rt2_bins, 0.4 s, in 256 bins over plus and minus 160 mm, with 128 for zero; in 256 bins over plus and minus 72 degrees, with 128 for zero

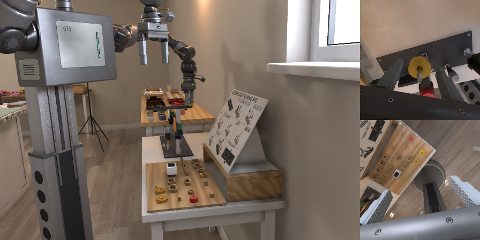R 456 28 508, 0 0 -100, 0 -100 0, 110. L 173 719 252, -1 0 -100, 17 -99 0, 62. Base. Camera 1091 -810 512, -53 82 -20, 84 54 -4

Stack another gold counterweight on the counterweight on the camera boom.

0 128 128 128 128 128 128 0 140 100 172 128 128 131 111 128 128 128
